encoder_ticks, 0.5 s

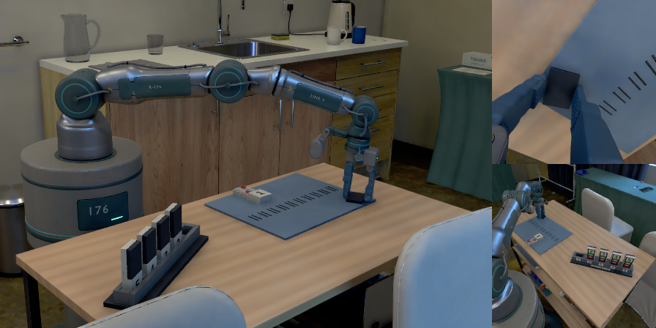R joints -55 77 29 2 78 -71, 455 627 20, -7 -5 -100, -80 -59 9, 45. Torso joints 124. Base. Camera 1773 -577 697, -80 51 -32, 53 84 2
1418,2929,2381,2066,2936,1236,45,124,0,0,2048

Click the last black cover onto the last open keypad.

1418,2867,2489,2065,2893,1206,39,124,0,0,2048
